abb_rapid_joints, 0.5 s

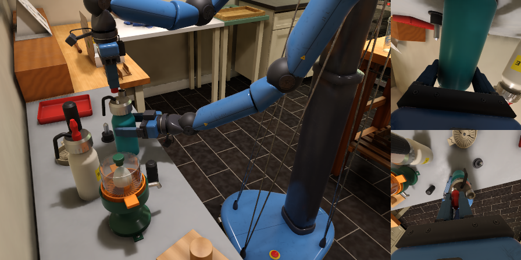R joints -19 48 60 0 -108 -167, 653 -12 275, 0 0 -100, 12 -99 0, 18. L joints -24 15 48 1 22 -1, 645 -28 115, 92 -39 -8, 39 92 0, 75. Torso joints 840. Base. Camera 635 835 640, -22 -80 -55, -96 27 -1
T_ROB_R: MoveAbsJ [-19.5,47.9,59.8,0.2,-107.7,-167.4], vmax, fine, tool0;
T_ROB_R: g_MoveTo 18.1;
T_ROB_L: MoveAbsJ [-23.6,14.6,48.2,1.0,22.4,-0.7], vmax, fine, tool0;
T_ROB_L: g_MoveTo 75.4;
Set_torso [839.7];
Set_base [0.0,0.0,0.0];

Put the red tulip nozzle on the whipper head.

T_ROB_R: MoveAbsJ [-19.6,47.6,59.1,0.2,-106.7,-167.3], vmax, fine, tool0;
T_ROB_R: g_MoveTo 0.5;
T_ROB_L: MoveAbsJ [-23.6,14.6,48.2,1.1,22.2,-0.8], vmax, fine, tool0;
T_ROB_L: g_MoveTo 65.4;
Set_base [0.0,-0.1,0.0];
